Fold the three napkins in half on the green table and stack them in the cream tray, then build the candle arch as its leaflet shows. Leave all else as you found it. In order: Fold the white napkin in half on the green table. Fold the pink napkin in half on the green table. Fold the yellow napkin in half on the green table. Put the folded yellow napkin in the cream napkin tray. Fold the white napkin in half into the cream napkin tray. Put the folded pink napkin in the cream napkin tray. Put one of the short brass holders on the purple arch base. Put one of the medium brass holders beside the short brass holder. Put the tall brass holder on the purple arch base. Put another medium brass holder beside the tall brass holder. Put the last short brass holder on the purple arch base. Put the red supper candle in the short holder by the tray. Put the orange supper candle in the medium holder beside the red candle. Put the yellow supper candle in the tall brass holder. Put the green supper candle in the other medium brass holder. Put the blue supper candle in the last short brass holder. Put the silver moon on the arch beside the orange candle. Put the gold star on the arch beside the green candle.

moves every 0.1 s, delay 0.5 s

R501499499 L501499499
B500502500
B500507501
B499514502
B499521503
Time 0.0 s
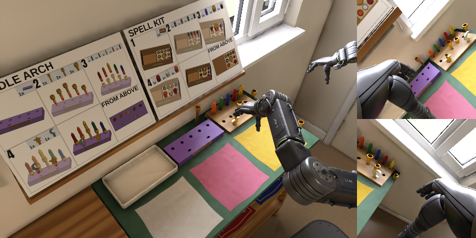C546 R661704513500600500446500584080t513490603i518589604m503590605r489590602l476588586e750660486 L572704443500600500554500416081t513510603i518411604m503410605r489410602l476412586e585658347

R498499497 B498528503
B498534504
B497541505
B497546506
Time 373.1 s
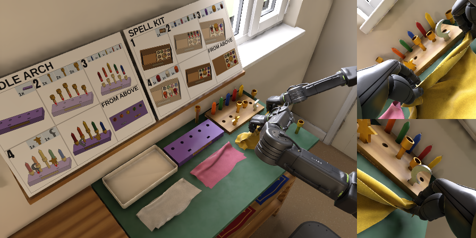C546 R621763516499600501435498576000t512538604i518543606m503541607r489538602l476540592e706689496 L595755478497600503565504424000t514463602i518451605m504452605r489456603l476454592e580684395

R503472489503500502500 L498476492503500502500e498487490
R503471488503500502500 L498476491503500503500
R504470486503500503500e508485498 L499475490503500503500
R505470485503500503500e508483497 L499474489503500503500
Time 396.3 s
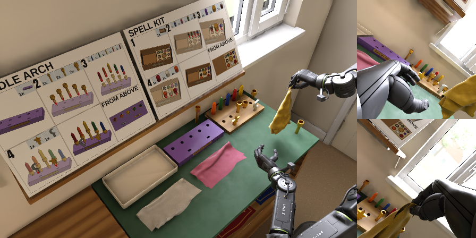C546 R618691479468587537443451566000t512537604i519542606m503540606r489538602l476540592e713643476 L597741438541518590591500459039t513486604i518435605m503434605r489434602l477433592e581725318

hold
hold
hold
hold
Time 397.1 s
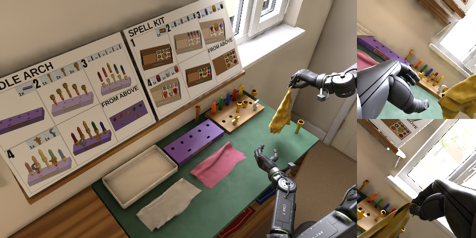C546 R618691479468587537443451566000t512537604i519542606m503540606r489538602l476540592e714643476 L597741438540517590591500459039t513486604i518435605m503434605r489434602l477433592e582725318

hold
hold
hold
hold
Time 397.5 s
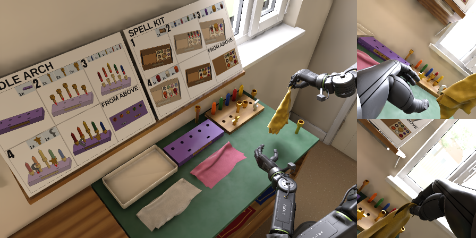C546 R618691479468587537443451566000t512537604i519542606m503540606r489538602l476540592e714643476 L597741438540517590591500459039t513486604i518435605m503434605r489434602l477433592e582725318

hold
hold
hold
hold
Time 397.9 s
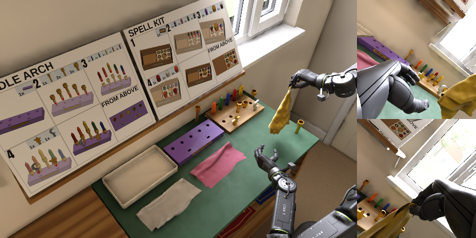C546 R618691479468587537443451566000t512537604i519542606m503540606r489538602l476540592e714643476 L597741438540517590591500459039t513486604i518435605m503434605r489434602l477433592e582725318

hold
hold
hold
hold
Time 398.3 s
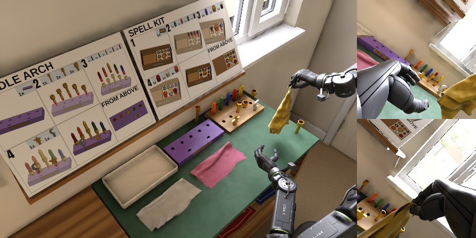C546 R618691479468587537443451566000t512537604i519542606m503540606r489538602l476540592e714643476 L597741438540517590591500459039t513486604i518435605m503434605r489434602l477433592e582725318

hold
hold
hold
hold
hold
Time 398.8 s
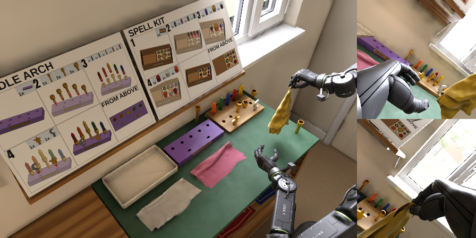C546 R618691479468587537443450566000t512537604i518542606m503540606r489538602l476540592e714643476 L597741438540517590591500459039t513486604i518435605m503434605r489434602l477433592e582725318

hold
hold
hold
hold
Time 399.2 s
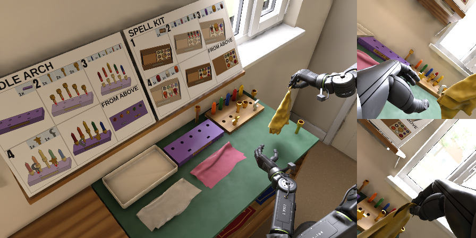C546 R618691479468587537443450566000t512537604i519542606m503541606r489538602l476540592e714643476 L597741438540517590591500459039t513486604i518435605m503434605r489434602l477433592e582725318

hold
hold
hold
hold
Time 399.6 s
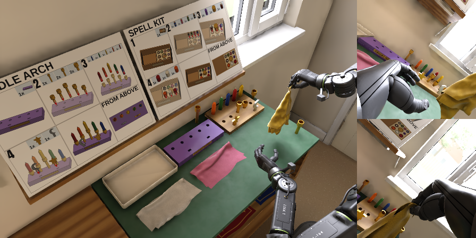C546 R618691479468587537443451566000t512537604i518542606m503540606r489538602l476540592e714643476 L597741438540517590591500459039t513486604i518435605m503434605r489434602l477433592e582725318

hold
hold
hold
hold
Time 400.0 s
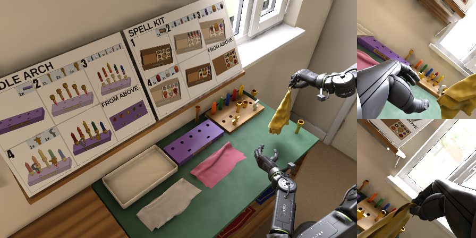C546 R618691479468587537443451566000t512537604i518542606m503540606r489538602l476540592e714643476 L597741438540517590591500459039t513486604i518435605m503434605r489434602l477433592e582725318

hold
hold
hold
hold
hold
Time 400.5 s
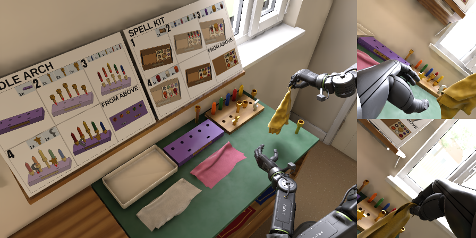C546 R618691479468587537443451566000t512537604i518542606m503540606r489538602l476540592e714643476 L597741438540517590591500459039t513486604i518435605m503434605r489434602l477433592e582725318

hold
hold
hold
hold
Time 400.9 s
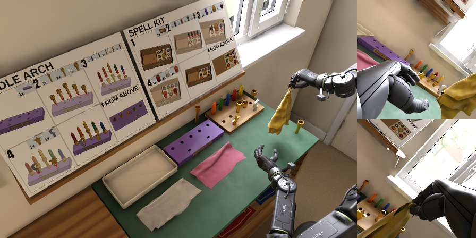C546 R618691479468587537443451566000t512537604i518542606m503540606r489538602l476540592e714643476 L597741438540517590591500459039t513486604i518435605m503434605r489434602l477433592e582725318

hold
hold
hold
hold
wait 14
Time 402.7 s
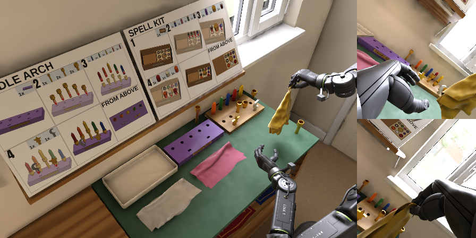C546 R618691479468587537443451566000t512537604i518542606m503540606r489538602l476540592e714643476 L597741438540517590591500459039t513486604i518435605m503434605r489434602l477433592e582725318

hold
hold
hold
hold
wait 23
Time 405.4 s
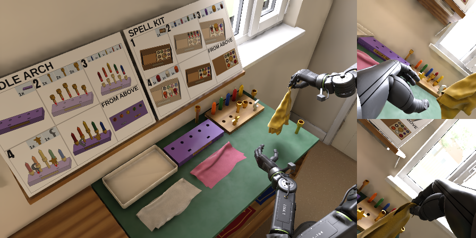C546 R618691479468587537443451566000t512537604i518542606m503540606r489538602l476540592e714643476 L597741438540517590591500459039t513486604i518435605m503434605r489434602l477433592e582725318

hold
hold
hold
hold
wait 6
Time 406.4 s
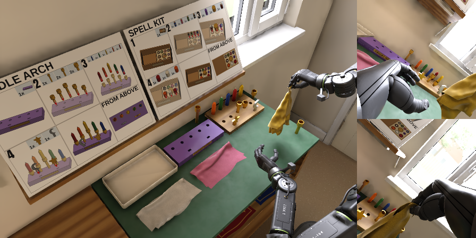C546 R618691479468587537443451566000t512538604i519542606m503540606r489538602l476540592e714643476 L597741438540517590591500459039t513486604i518435605m503434605r489434602l477433592e582725318

hold
hold
hold
hold
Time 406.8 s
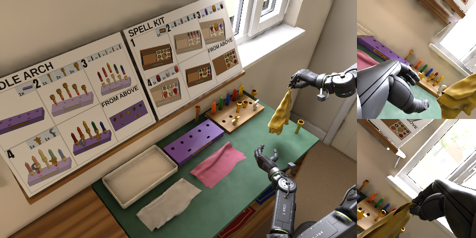C546 R618691479468587537443451566000t512538604i519542606m503540606r489538602l476540592e714643476 L597741438540517590591500459039t513486604i518435605m503434605r489434602l477433592e582725318

hold
hold
hold
hold
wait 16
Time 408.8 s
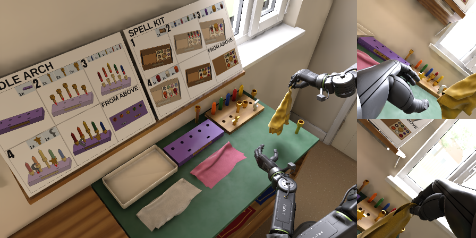C546 R618691479468587537443451566000t512538604i519542605m503540606r489538602l476540592e714643476 L597741438540517590591500459039t513486604i518435605m503434605r489434602l477433592e582725318

hold
hold
hold
hold
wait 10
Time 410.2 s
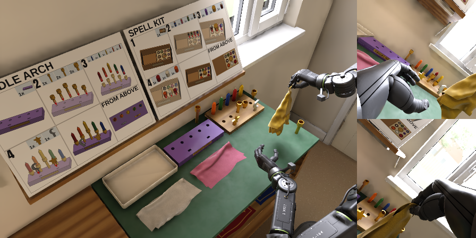C546 R618691479468587537443451566000t512538604i519542605m502541607r489538602l476540592e714643476 L597741438540517590591500459039t513486604i518435605m503434605r489434602l477433592e582725318

R500500499500503500500e494496495 L504499502500498500500
R498500499500505500500e489492490 L506499503500496500500t500499500m500501500e504514506
R496500498499507500500e485489485 L507499505501493500500t500500501i500501500e506521508
R495499498499508500500e484489483 L507499505501492500500t500499500r500501500l500501500e508525509
R494499498499509500500e483490482 L508498506502492500500e509527511
R494499499499509500500e482490482 L509498507501492500500t500499500e511528512
R494499498499509500500e481491482 L509498507501491500500e513530514
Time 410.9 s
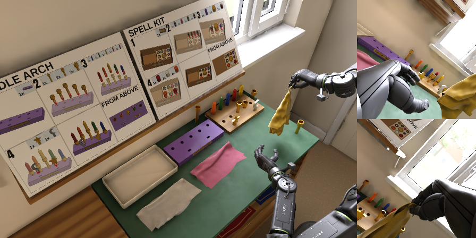C546 R618691479468587538444451567000t512538604i519542605m502541607r489538602l476540592e712642475 L598741438539517590592500460039t513486604i518435605m503435605r489434602l477433592e582727319

R494499498499510500500e481491481 L509498507501490500500e516531515
R494499498499511499500e480493480 L510499507502490500500i500501500m500501500e518533517
R493498498499511499500e479493479 L510499508502490500500i500499500r500501500l500501500e520533518
R493499498499511500500e479495479 L510499508502490500500i500501500e521532520
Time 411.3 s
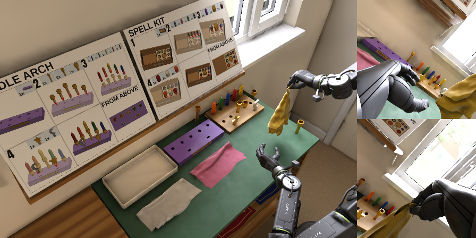C546 R616691479472587540450452572000t512538604i519542606m502541607r489538602l476540592e707638469 L600741440531516594595500468037t513485604i518435605m503435605r489435602l477433592e585735322

R492499498499511500500e479496479 L510498508501489500500i500500501
R493499498499511500500e479497479 L511498508501489500500t500499500i500501500
R492498498499511500500e479498479 L511498509501489500500r500501500l500501500e528530524
R493499498499511500500e479499480 L511498509502489500500i500501500m500501500e532529523
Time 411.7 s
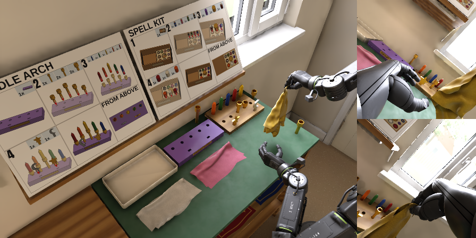C546 R614691478477588541459453578000t512538604i519543606m502541607r489538602l476540592e701635463 L602740442521515597598501479037t513485605i518436605m503436605r489435602l477434592e590746328

R493499498499511500500e479501481 L510499508502489500500e534528522
R493499498499511500500e480504486 L509499508502490500500i500501500e533524521
R493499498499511500500 L510499508501490500500t500499500r500501500e533522521
R494500498499510499500 L509499508501491500500e533519520
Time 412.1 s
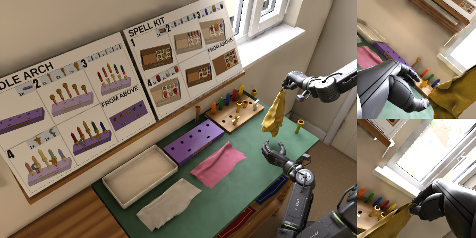C546 R611691478482589542467454583000t512538603i519543606m503541607r489538602l476540592e696634457 L604740445510513599599501490036t513485605i518436606m503436605r489436602l477434592e596753333

R494500498500509499500e483504485 L509498507501491500500i500501500l500501500e533517519
R495499499500509500500e484503481 L509498506501491500500m500501500e532514517
R495499498500508500500e485502479 L508498506502492500500t500499500e531512517
R495499498499508500500e485503480 L508499506501492500500e530510516
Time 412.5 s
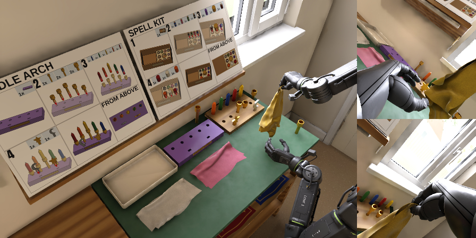C546 R609691477488590543478455587000t511539603i519543606m503541607r489538602l476540592e689634451 L607740448498511599600501502035t513484605i518437606m503437605r489437602l477435592e606762340

R495499498499507500500e486504482 L507499506501493500500e528509514
Re490503487 L505499504501495500500
R499499499500503501500
L502499500
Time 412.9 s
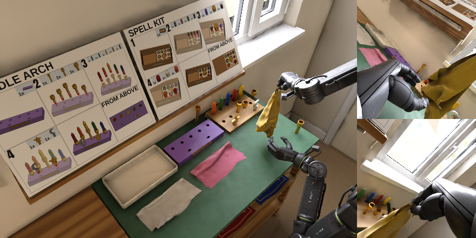C546 R606691477494590543488456589000t511539603i519543606m502541607r489538602l476540592e683636447 L609740450487510599599501513033t513484605i518438605m503438605r489438602l477436592e617768347

hold
R501499500500500500500
hold
hold
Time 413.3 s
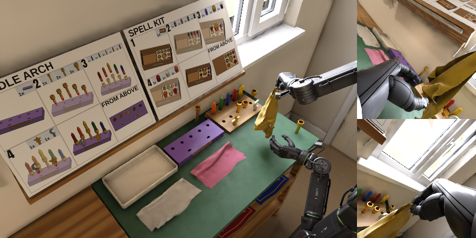C546 R604691476498591542495457590000t511539603i519543606m503541607r489538602l476540592e679636441 L611739452479509597598500521032t513483605i518438605m503438605r489438602l477436592e627771351

hold
hold
hold
hold
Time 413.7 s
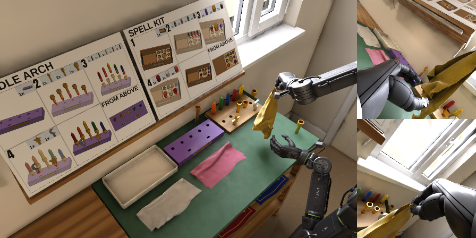C546 R604691477498590543496457590000t511539603i519543606m503541607r489538602l476540592e679637440 L611739452479509597598500522032t513483605i518438605m503438605r489438602l477436592e627772352

hold
hold
hold
hold
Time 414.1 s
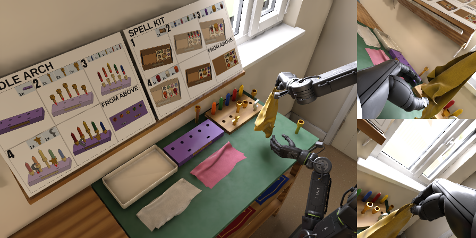C546 R604691477498590543496457590000t511539603i519543606m503541607r489538602l476540592e679637440 L611739452479509597598500521032t513483605i518438605m503438605r489438602l477436592e627772352

hold
hold
hold
hold
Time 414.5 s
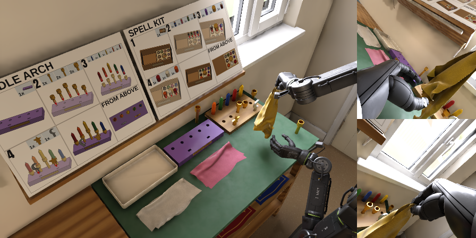C546 R604691477498590543496457590000t511539603i519543606m503541607r489538602l476540592e679637440 L611739452479509597598500521032t513483605i518438605m503438605r489438602l477436592e627772352

hold
hold
hold
hold
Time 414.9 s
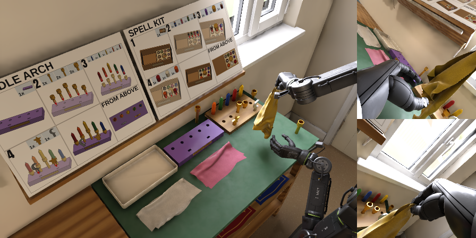C546 R604691477498590543496457590000t511539603i519543606m503541607r489538602l476540592e679637440 L611739452479509597598500521032t513483605i518438605m503438605r489438602l477436592e627772352

hold
hold
hold
L501499502500498500500t499501500e508501504
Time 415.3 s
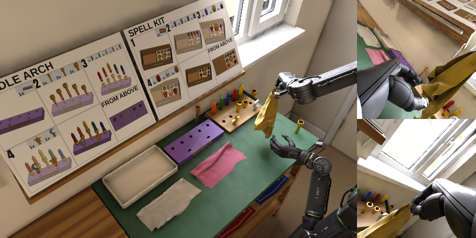C546 R604691477498590543496457590000t511539603i519543606m503541607r489538602l476540592e679637440 L611739452479509597598500521032t513483605i518438605m503438605r489438602l477436592e627772352

L501499504501496500500i500499500m500499500r500499500l500499500e515503508
L500499507501494500500e521503512
L500499508502493501500t500502500i500498500m500498500r500498500l500498500e522503514
L500498509502493501500e523502515
L500498509502493501500t500502500i500498500m500498500l500498500e522502516
L500498509501492500500r500499500
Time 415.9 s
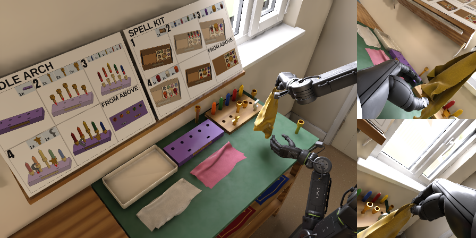C546 R604691477498590543496457590000t511539603i519543606m503541607r489538602l476540592e679636440 L611739453477509597597500523033t513483605i518438605m503438605r489437602l477436592e629772353

L500498510501492500500t500502500m500498500r500498500
L499499511502491500500i500499500m500499500
L498499512502492501500
L497498513502494501500e501497521
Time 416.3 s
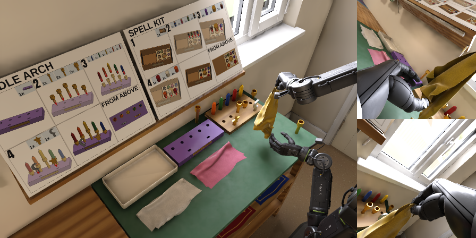C546 R604691477498590543496457590000t511539603i519543606m503541607r489538602l476540592e679636440 L610739456470507595595500530036t512485605i518436605m503436605r489436602l477434592e635773356

L496498514501496501500e493496519
L495499515e487495518
L494499515500499500500e486495516
R501500499 L493499514e488495515
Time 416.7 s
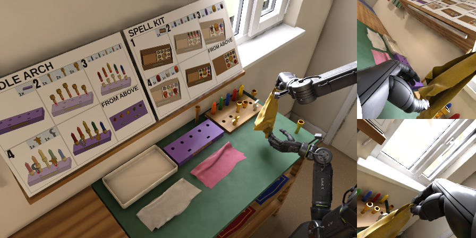C546 R604691477498590543496457590000t511539603i519543606m503541607r489538602l476540592e679636440 L609738460460505592592500540040t512487605i518435605m503434605r489434602l476433592e641773364

L494499513
L496499509
hold
hold
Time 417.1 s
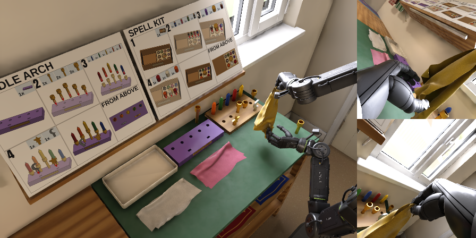C546 R604691477498590543496457590000t511539603i519543606m503541607r489538602l476540592e679636440 L607738465457503590590500543040t512487605i518435605m503434605r489434602l476433592e638771370

hold
L500499501t500497500i500503500m500503500r500503500l500502500
L499499502t501492499i500504499m500502499r500506500l500505500
L498499502t500498500i500502500m500502500r500502500l500501500
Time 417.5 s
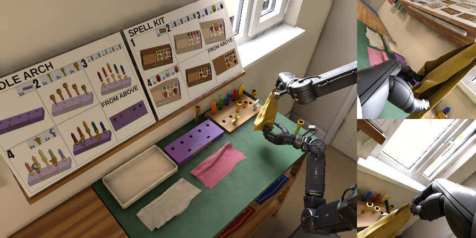C546 R604691477498590543496457590000t511539603i519543606m503541607r489538602l476540592e679636440 L606738468456503590590500544040t512487605i518435605m503434605r489434602l476433592e637770373

L498499502t500496500i500502500m500501500r500503500l500503500
Lt501482495i500510498m500506499r500505500l500505500
Lt500499500i500502500m500502500r500502500l501501500
Lt500496499i500502500m500502500r500504500l501503500
Lt501488497i500507499m500505499r500504500l500504500
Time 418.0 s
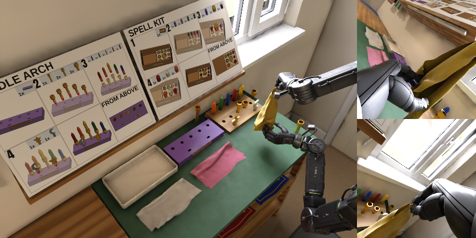C546 R604691477498590543496457590000t511539603i519543606m503541607r489538602l476540592e679636440 L605738469457504590590500543033t513482604i518438605m503437605r489438602l476436592e637770374

Lt504470487i499517495m500509497
Lt505467481i499520492m500511496r500503500l500504500
Lt503477486i499515494m501510497r500504500l500505500
Li500516494r500505500
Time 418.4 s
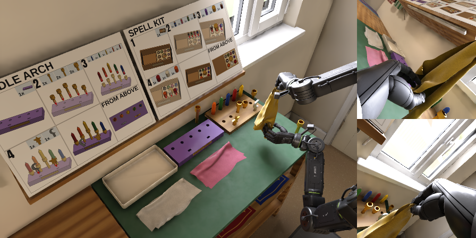C546 R604691477498590543496457590000t511539603i519543606m503541607r489538602l476540592e679636440 L605738469457504590590500543021t513475603i518443605m503440605r489441602l477439592e636770374

Lt504479486i500518493m500505499l500504500
Lt504478485i500519492m500506499r500504500l500504500
Lt504479486i497518492m500507498r500504500l500504500
Li497518492
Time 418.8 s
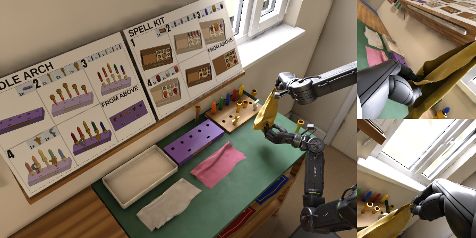C546 R604691477498590543496457590000t511539603i519543606m503541607r489538602l476540592e679636440 L605738469457504590590500543000t514459598i517450603m503450602r489446602l477444592e636770374

Lt506479486i499519491m500508497r500503500l500502500
Li499520491l500502500
Lt506478485m501508497r500502500
Li498521490m501508496l501502500
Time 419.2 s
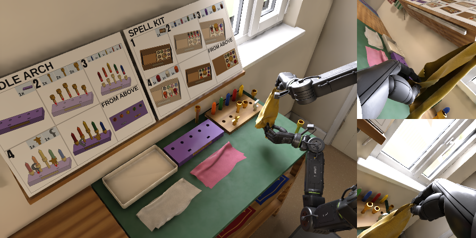C546 R604691477498590543496457590000t511539603i519543606m503541607r489538602l476540592e679636440 L605738469457504590590500543000t512455598i517452604m503452603r489452602l476450592e636770374

Lt506477484m501509497r500502500
Lm501509496l500502500
Lt506477483i498522489
Lt506476482m502510495r500501500
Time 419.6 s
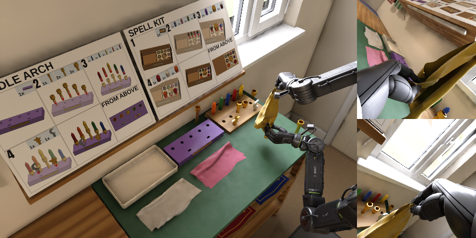C546 R604691477498590543496457590000t511539603i519543606m503541607r489538602l476540592e679636440 L605738469457504590590500543000t512455598i518452604m503453603r489455602l476453592e636770374

hold
Ll500501500
hold
hold
